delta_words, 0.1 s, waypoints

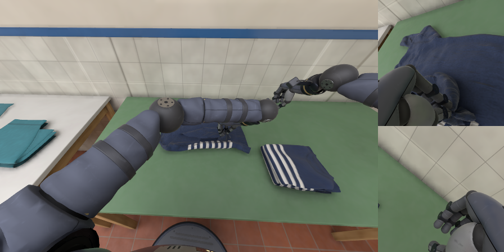R 406 341 478, 0 99 14, -2 -14 99, 20, tips 15 29 124, 21 64 125, 4 64 125, -13 65 122, -28 67 109. L 178 449 402, 0 100 0, 71 1 -71, 0, tips 15 -41 125, 23 -51 126, 5 -51 126, -12 -47 121, -28 -49 110. Head 7 46. Camera 523, 0 72 70, 100 0 0

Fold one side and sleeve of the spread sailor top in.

R right 0 close 1t500500500i500500500m500500500r500500500l500500500 L right 1 down 4 away 2 open 1t504465482i496521491m500509495r500500500l500500500 E500497
